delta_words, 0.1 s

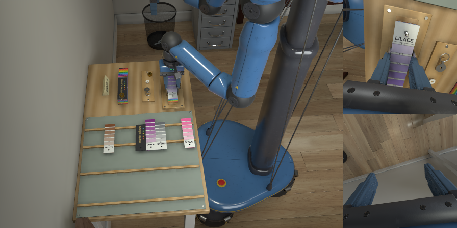R -89 1028 1543, 0 100 0, -6 0 -100, 94. L -8 1080 1063, 0 100 0, -100 0 -7, 38. Base. Camera 1121, -1 77 64, 100 1 0

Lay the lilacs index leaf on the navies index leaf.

R right 0 L right 0 open 15 B500500500
